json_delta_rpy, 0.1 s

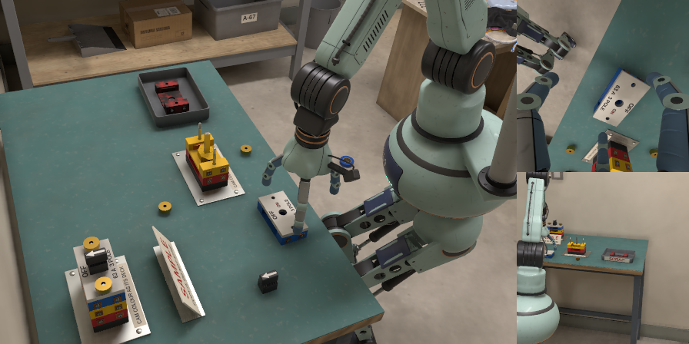R 324 285 56, 0 0 -100, 93 36 0, 138, tips 0 -77 146, 66 38 147, -67 39 147. Camera 505 1014 796, -9 -73 -68, -100 5 9

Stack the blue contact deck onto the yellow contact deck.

{"arm": {"position": {"x": -0.4, "y": -0.2, "z": -1.0}}}
